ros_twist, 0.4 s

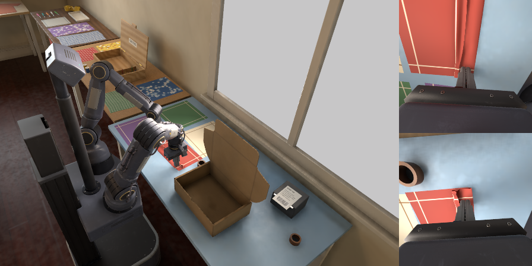R 375 -146 15, 3 0 -100, -100 -3 -3, 0. L 369 38 15, 3 0 -100, -100 -3 -3, 0. Base. Camera -163 -1043 1070, 47 62 -63, 81 -58 3

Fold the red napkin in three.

right_twist: {linear: {x: -0.001, y: 0.000, z: -0.007}, angular: {x: 0.00, y: 0.00, z: 0.00}}
right_gripper: {position: 0.040}
left_twist: {linear: {x: -0.001, y: 0.000, z: -0.006}, angular: {x: 0.00, y: 0.00, z: 0.00}}
left_gripper: {position: 0.040}
cmd_vel: {linear: {x: 0.000, y: 0.000}, angular: {z: 0.000}}
